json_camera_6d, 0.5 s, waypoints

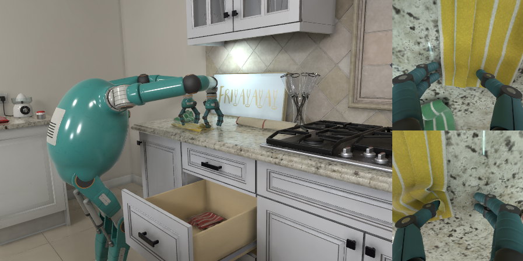R 98 -35 1811, 6 98 20, 82 -16 55, 63, tips 0 -41 146, 12 39 147, -12 39 147. L -39 -52 1937, 7 98 19, -86 15 -48, 71, tips 0 44 145, 12 -44 146, -12 -43 146. Base. Camera 1242, -3 -98 -19
{"right": {"position": [0.098, -0.035, 1.811], "rotation": [-0.566, -0.127, 0.815, 0.822, -0.161, 0.546], "gripper": 0.063, "thumb": [0.000, -0.041, 0.146], "index": [0.012, 0.039, 0.147], "middle": [-0.012, 0.039, 0.147]}, "left": {"position": [-0.039, -0.052, 1.937], "rotation": [0.504, 0.132, -0.854, -0.861, 0.153, -0.484], "gripper": 0.071, "thumb": [0.000, 0.044, 0.145], "index": [0.012, -0.044, 0.146], "middle": [-0.012, -0.043, 0.146]}, "base": [0.000, 0.000, 0.000]}

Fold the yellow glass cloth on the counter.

{"right": {"position": [0.093, -0.034, 1.805], "rotation": [-0.566, -0.127, 0.815, 0.823, -0.140, 0.550], "gripper": 0.046, "thumb": [0.000, -0.032, 0.146], "index": [0.012, 0.030, 0.147], "middle": [-0.012, 0.031, 0.147]}, "left": {"position": [-0.039, -0.050, 1.937], "rotation": [0.503, 0.133, -0.854, -0.861, 0.158, -0.483], "gripper": 0.070, "thumb": [0.000, 0.044, 0.146], "index": [0.012, -0.043, 0.146], "middle": [-0.012, -0.043, 0.146]}, "base": [0.000, 0.000, 0.000]}
